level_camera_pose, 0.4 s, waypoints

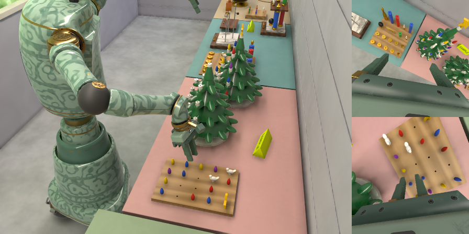R 55 808 876, 27 95 -14, -49 1 -87, 25. L 100 497 1592, 50 87 -1, 0 -1 -100, 110. Base. Camera 901, 0 59 81, 100 1 0
R514702469527595486451501413025 L525624648550587499500499400110 B500500500

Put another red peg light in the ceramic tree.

R528707444528595485451501413025
